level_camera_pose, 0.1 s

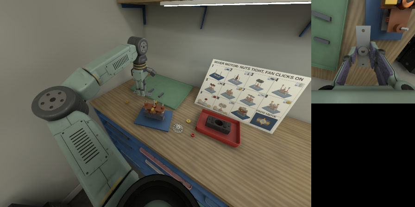R -80 363 515, 0 100 1, -29 1 -96, 31. Base. Head 3 42. Camera 1350, 0 67 74, 100 0 0
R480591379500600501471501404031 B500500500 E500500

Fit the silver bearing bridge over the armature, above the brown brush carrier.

R486583370500600500471500404020
